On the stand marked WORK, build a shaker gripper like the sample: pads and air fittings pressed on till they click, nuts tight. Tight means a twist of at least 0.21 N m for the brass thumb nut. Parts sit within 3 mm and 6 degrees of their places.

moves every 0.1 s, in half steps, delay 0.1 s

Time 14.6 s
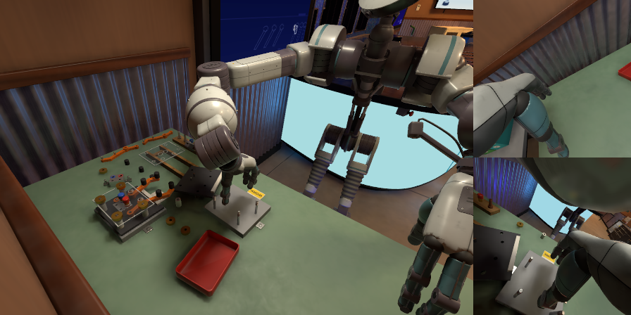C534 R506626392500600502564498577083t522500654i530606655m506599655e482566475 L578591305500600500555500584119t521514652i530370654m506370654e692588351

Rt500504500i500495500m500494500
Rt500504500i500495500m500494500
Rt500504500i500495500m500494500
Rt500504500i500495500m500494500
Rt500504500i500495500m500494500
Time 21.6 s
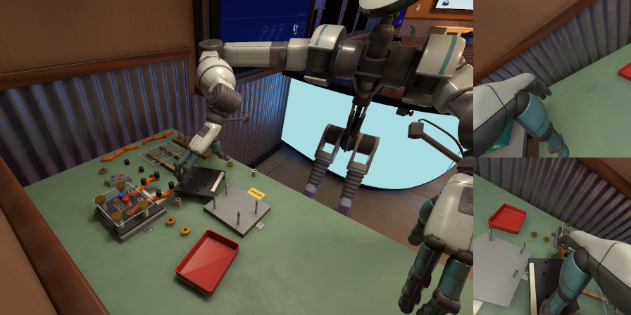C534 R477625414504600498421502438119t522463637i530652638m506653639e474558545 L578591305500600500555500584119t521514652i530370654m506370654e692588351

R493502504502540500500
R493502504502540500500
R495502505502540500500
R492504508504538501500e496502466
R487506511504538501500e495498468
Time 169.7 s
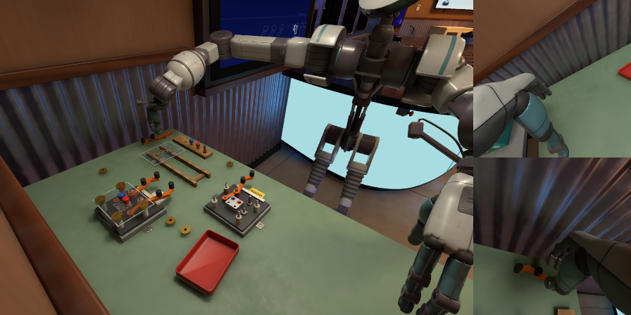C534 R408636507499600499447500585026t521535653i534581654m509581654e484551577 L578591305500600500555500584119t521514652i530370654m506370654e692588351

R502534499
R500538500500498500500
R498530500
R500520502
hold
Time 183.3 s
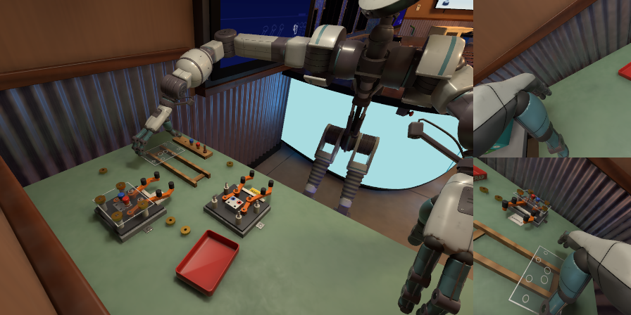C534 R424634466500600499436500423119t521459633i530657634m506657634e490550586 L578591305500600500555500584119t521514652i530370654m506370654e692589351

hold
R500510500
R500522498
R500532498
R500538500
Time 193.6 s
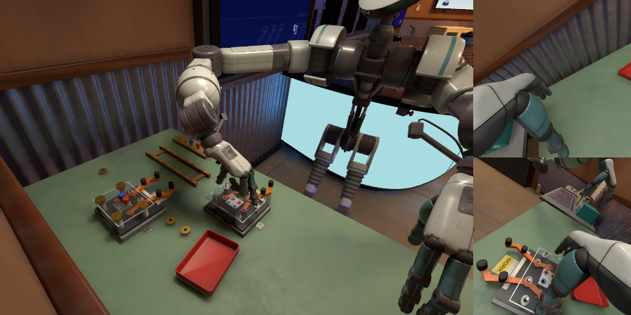C534 R504624388504600503576499435087t522485651i522630653m509555595e472558511 L578591305500600500555500584119t521514652i530370654m506370654e692589351

hold
R500496500t500506502i500491502
R497490497t500509502i500487502
R486486490500502500500t500511501i500486501
R473488485t500511500i500489500
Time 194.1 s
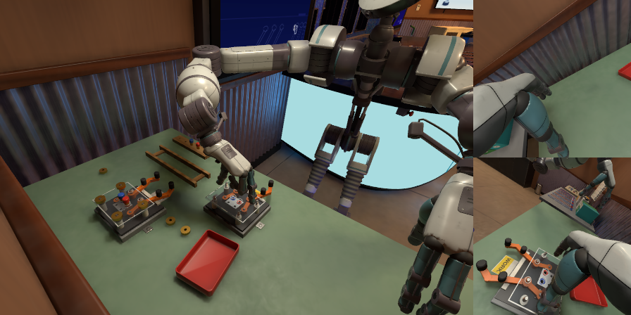C534 R502623387504600503576499435071t521494653i522617655m509555593e472557511 L578591305500600500555500584119t521514652i530370654m506370654e692589351

R460494478500504502500i499490500
R450500470500508502500i500490500
R442502466500508502500t500502498i500489500e504498476
R440504465499506504500t500505500i500489500e504496468
R438504465497506503500t500508500i500489500e504500466
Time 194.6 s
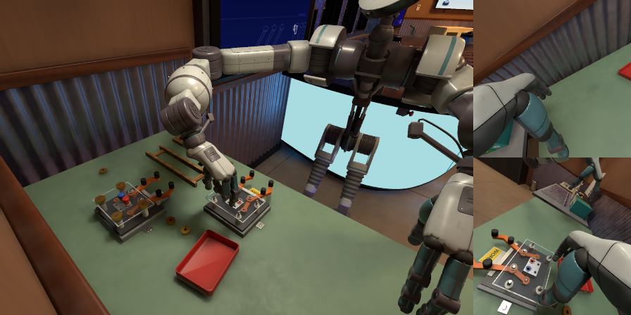C534 R490622381503600502573499432054t522503653i522601654m509555593e472558506 L578591305500600500555500584119t521514652i530370654m506370654e692589351

R440506465497506503500t500510500i501489500e505504468
R438502465497506503500t500511500i501495500e507504463
R440506465t500511500i501496500e508504457
R446512467500506502500t500511500i500497500
R452520470499506504500t500511500
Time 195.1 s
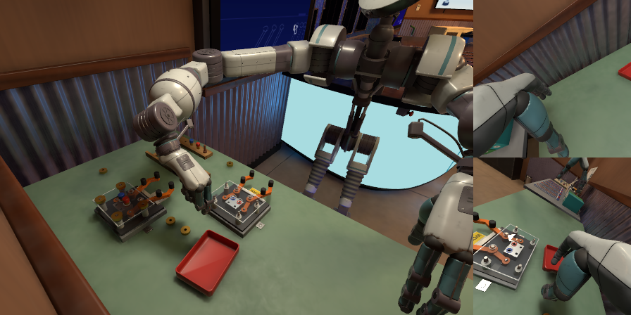C534 R473624370502600501569499428031t522520653i523589655m509555593e475559494 L578591305500600500555500584119t521514652i530370654m506370654e692589351

R460528478499506504500t500502500i500496500m500500499
R473536485499504504500t501512498i502485497m500500497
R483538492t500501500i499500500m499500500
R493536494500502502500t500501500i500502500m500500501
R499528498t499498501i499508502
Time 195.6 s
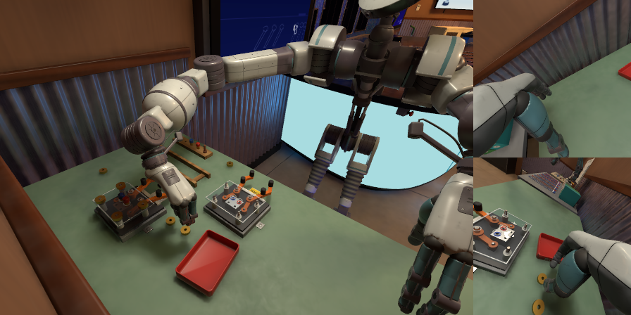C534 R466632367500600501567500426018t522529653i523582654m508554592e476563489 L578591305500600500555500584119t521514652i530370654m506370654e692589351

R500516500498502501500
R500508502
R500502502
hold
hold
hold
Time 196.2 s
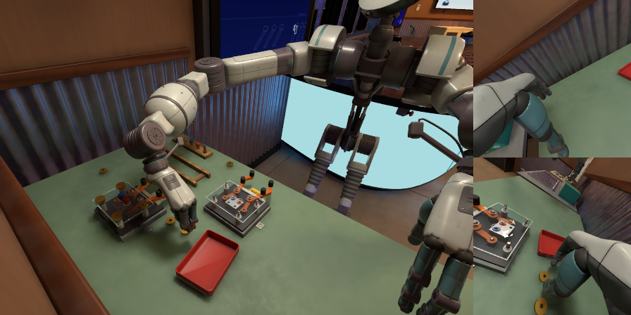C534 R466635367500600500566500425022t521528653i522587655m509555593e477565489 L578591305500600500555500584119t521514652i530370654m506370654e692589351

R500510500e500496498
R500520500
R502532500
R501540502
R498532501
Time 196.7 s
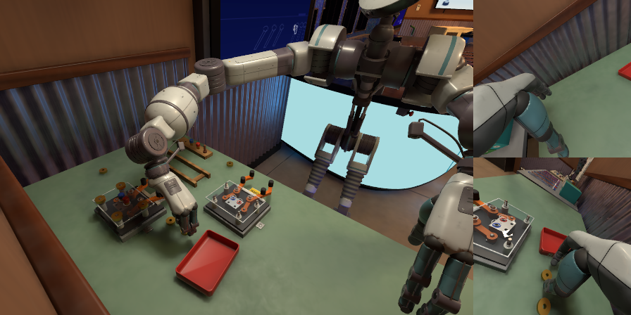C534 R466642367500600500566500425022t521528653i522587655m509555593e477567488 L578591305500600500555500584119t521514652i530370654m506370654e692589351

R498520500
hold
R502502500
hold
hold
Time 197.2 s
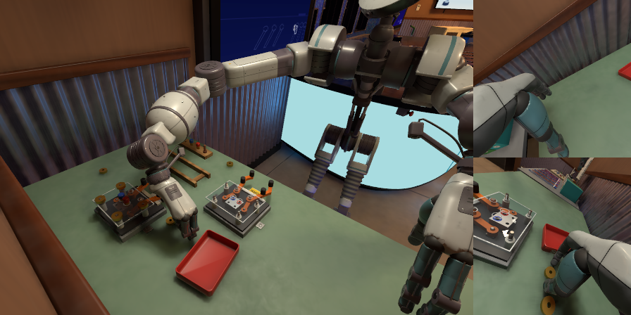C534 R466644367500600500566500425022t521528653i522587655m509555593e477569488 L578591305500600500555500584119t521514652i530370654m506370654e692589351

Rt500504500i500496500
Rt500507500i501493500
Rt500507500i501493500
Rt500505500i501493500
Rt500505500i501493500
Rt500503499i500495499
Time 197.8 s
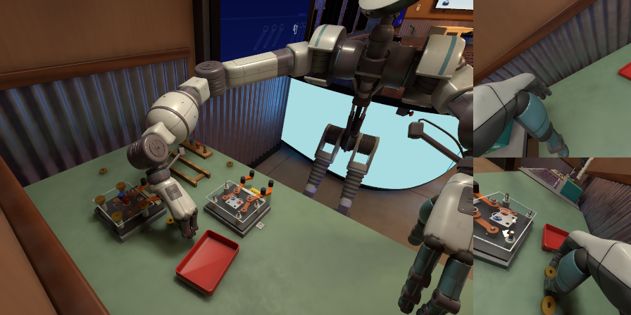C534 R466644367500600500566500425012t521534654i523580656m509555593e477569488 L578591305500600500555500584119t521514652i530370654m506370654e692589351

Rt501509498i501491497m500500497
Rt501514496i502486495m500499496
Rt501515496
Rt501516496i502486496m500500496
Rm500500496
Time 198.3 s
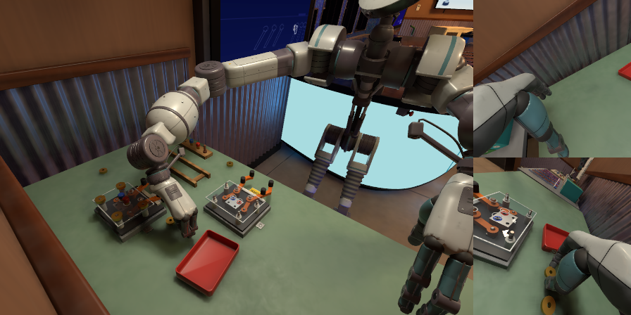C534 R466644367500600500566500425010t521535653i523578655m509554589e477569488 L578591305500600500555500584119t521514652i530370654m506370654e692589351

Rt502515496i502485496m500500496
Rt503515496m500500496
R500498500
R500484500500502500500m500500496
R503468503500506500500
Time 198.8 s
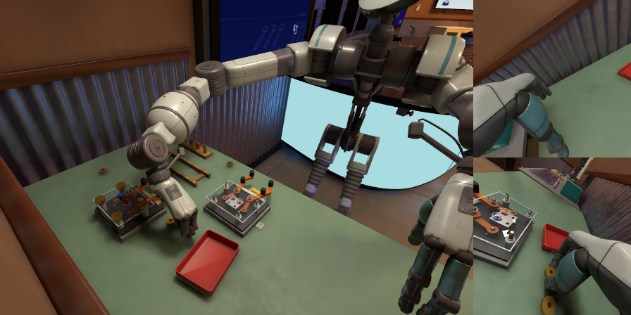C534 R466644367500600500566500425010t521536653i523579655m509554583e477568489 L578591305500600500555500584119t521514652i530370654m506370654e692589351

R522448522500514500500m500501497e482464549
R545436546500522500500e474450584
R559426563500526500500e474448603
R567428571500526500500e481452606
R568436570500526498500e488456602
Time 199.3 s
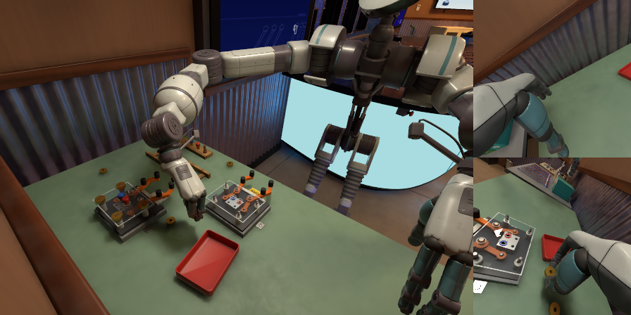C534 R474630375499600500554501416010t521536653i523579655m509555580e473559504 L578591305500600500555500584119t521514652i530370654m506370654e692589351

R562448560500526498500e494464587
R538488538500520498500e498484553
R515516514500510498500
R500520500500504498500
hold
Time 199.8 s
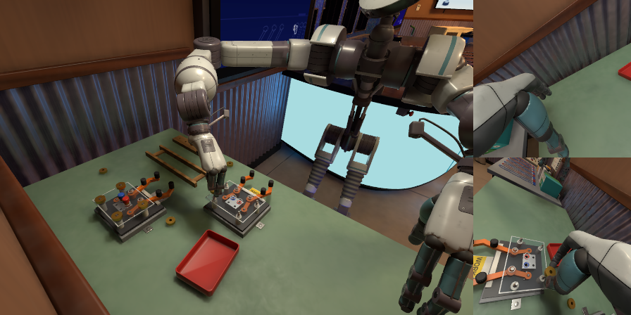C534 R486622387499600500537500407010t521536653i523579655m509555580e471552522 L578591306500600500555500584119t521514652i530370654m506370654e692589351

R500500498500500498500
hold
hold
hold
R497502503
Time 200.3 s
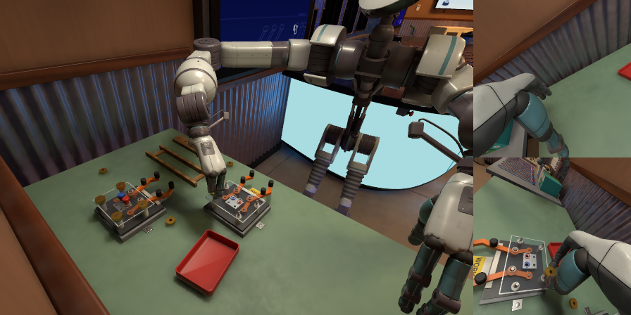C534 R487623387500600500536500407010t521536653i523579655m509555580e471552522 L578591305500600500555500584119t521514652i530370654m506370654e692589351

R499502506499500498500
R499502504
R500504502
R500504500
R500504500
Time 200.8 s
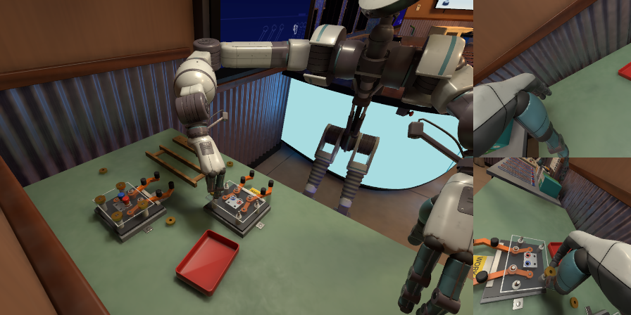C534 R486624388501600499536499407010t521536653i523579655m509555580e471553523 L578591305500600500555500584119t521514652i530370654m506370654e692589351

R500506498
R500508500
R500508500
R500506500
R500508500
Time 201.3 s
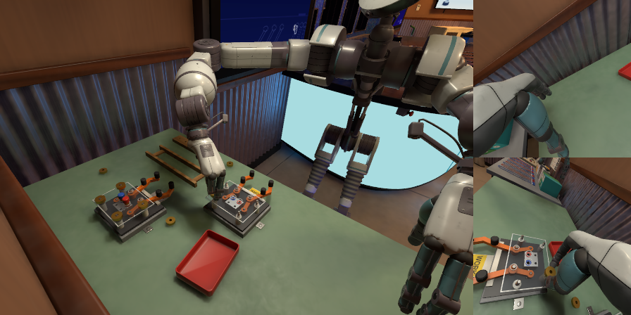C534 R486626388501600499536499407010t521536653i523579655m509555580e471554522 L578591305500600500555500584119t521514652i530370654m506370654e692589351

R500508500
R500508500
R500506500
hold
hold
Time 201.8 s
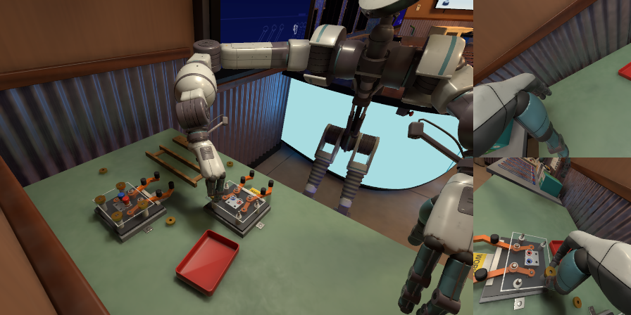C534 R486627388501600499536499407010t521536653i523579655m509555580e471555522 L578591305500600500555500584119t521514652i530370654m506370654e692589351

hold
R498500510496500499500t501507498i501492498
R490500516494500499500t501500500i500499500
R472500512t500499500i500499500
R459500500498500500500t500497500i501498499
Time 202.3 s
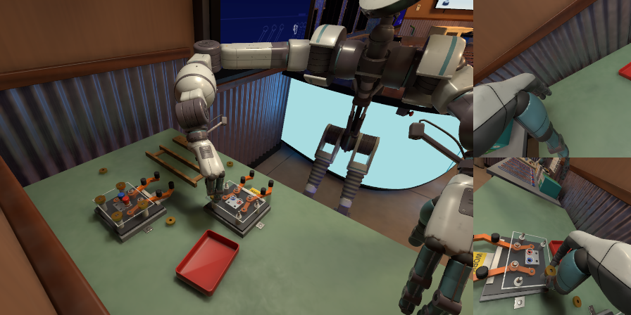C534 R485627389502600497536496407012t522537653i523584656m509555580e471555525 L578591305500600500555500584119t521514652i530370654m506370654e692589351

R475502474t500497500i501496499e499500469
R507502454t500497500e499496452
R532498471i500502500m500499504
R544498504t500500501i500501500m500500507
R553498521m500500507
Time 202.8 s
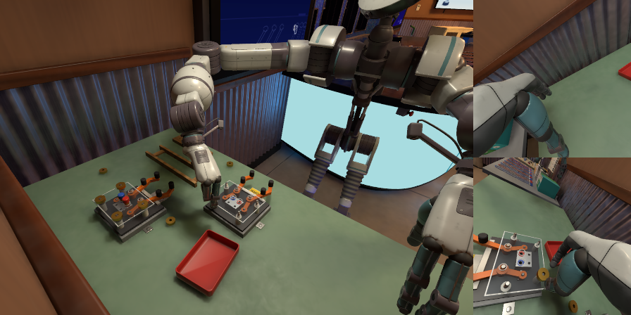C534 R485628384501600496536496407018t515530653i523582655m509554583e471555520 L577591305500600500555500584119t521514652i530370654m506370654e692589351

R554500525t508505500m500500506
R529500536t511511499m500500503
R494500544t507511498
R467500525t501502500m499500502
R456500496t498499500e500498492
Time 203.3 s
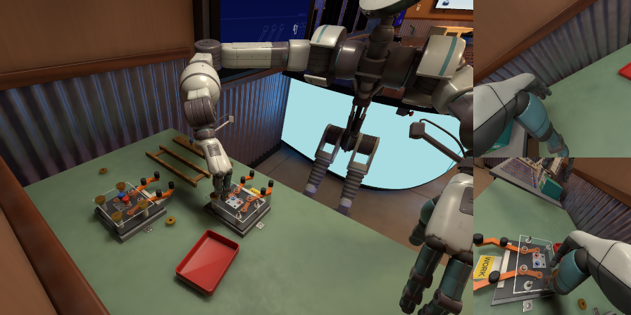C534 R489627392501600496536496407012t524536653i523582655m509555589e471555528 L578591305500600500555500584119t521514652i530370654m506370654e692589351

R449502482m500500503e499498477
R445502481i499496499m500500502e499500477
R473504467i499492498
R507502452
R535500473i500499499
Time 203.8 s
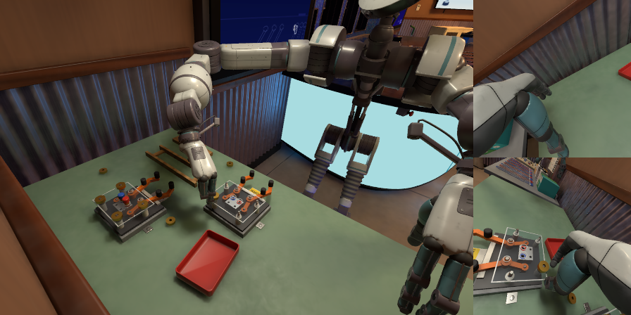C534 R482628384502600496536496407013t522535653i523581655m508554592e471556520 L577591306500600500555500584119t521514652i530370654m506370654e692589351

R546498505i500501500m500500501
R553498519
R552500523t508504500
R529500536t511510500e500492533
R495500546t508511499e501492548
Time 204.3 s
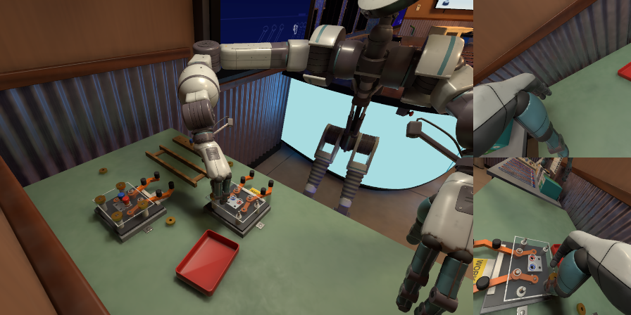C534 R492628389501600496536496407015t522532653i523582655m508554593e471554524 L578591306500600500555500584119t521514652i530370654m506370654e692589351

R467500525t501503499
R456502496t498500500
R449500482t497498500
R445502479i499495499
R473504465i500492499
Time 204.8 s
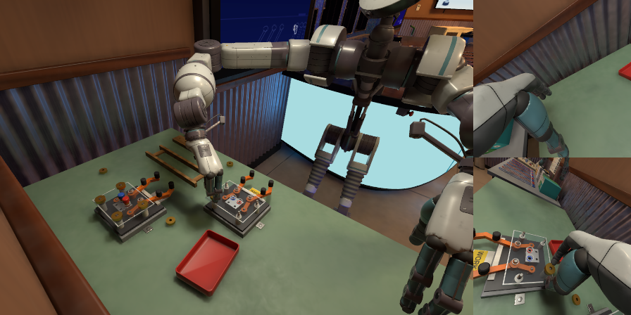C534 R483627389502600496537496407016t522535653i523588655m508554593e471555526 L578591305500600500555500584119t521514652i530370654m506370654e692589351

R509500453i500495499e499496451
R535496473i500499500
R544498504
R551500520i500501500
R552500523t508504500
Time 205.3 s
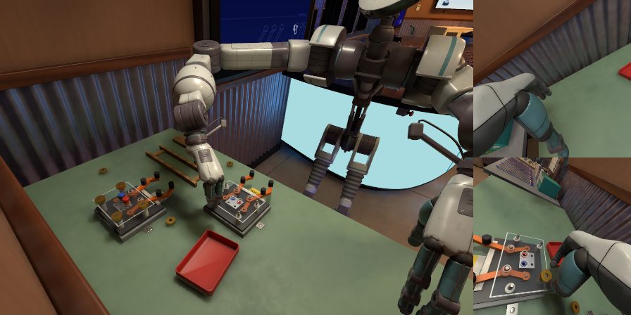C534 R488628385501600496536496407021t513526653i523582655m508554593e471554521 L577591305500600500555500584119t521514652i530370654m506370654e692589351

R531500536t511510500
R496500544t507511499
R467500525t501503500
R456500496t498499500e500498492
R449502482e499498477
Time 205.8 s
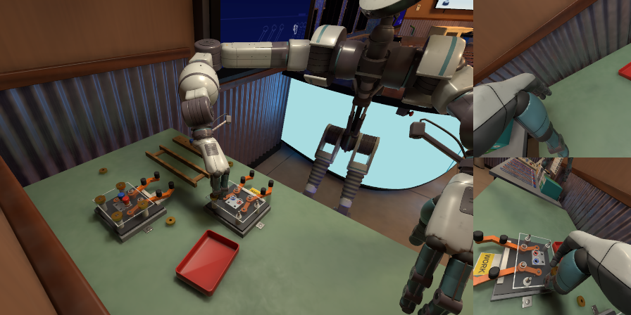C534 R488627392502600496537495407013t524536653i524584655m508554593e471555528 L578591305500600500555500584119t521514652i530370654m506370654e692589351

R445504479e499502477
R473506467i500492499e500504467
R509500453e500502455
R535496473i500499500e500496473
R546500507
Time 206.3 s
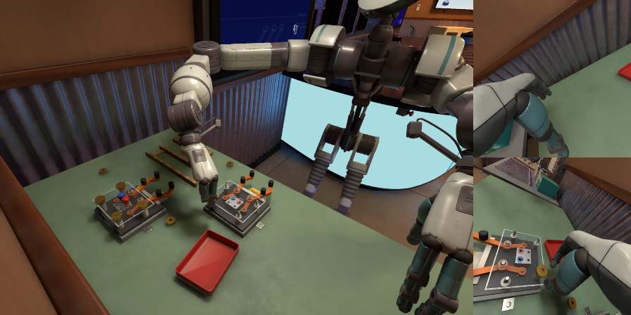C534 R483628383502600496536495407013t522534653i523581654m508554593e471555520 L577591306500600500555500584119t521514652i530370654m506370654e692589351

R553500521
R553500521t508504500i500501500
R527500533t510510499
R493500546t506511499
R467502527t501503500
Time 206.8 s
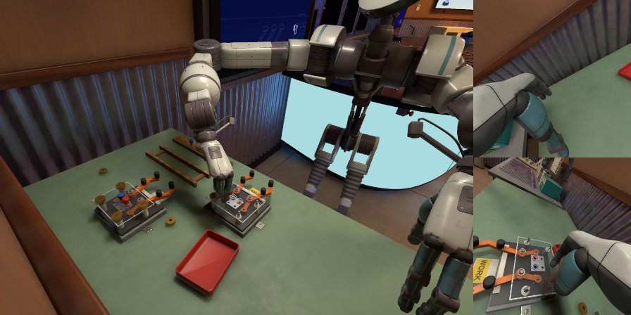C534 R491628390501600496536496407014t523534653i523582655m508554593e471554524 L578591305500600500555500584119t521514652i530370654m506370654e692589351

R456502496t499499500e500498492
R449502480t498498500
R445502479i499495499
R473504465i500492499
R509500453i500495499
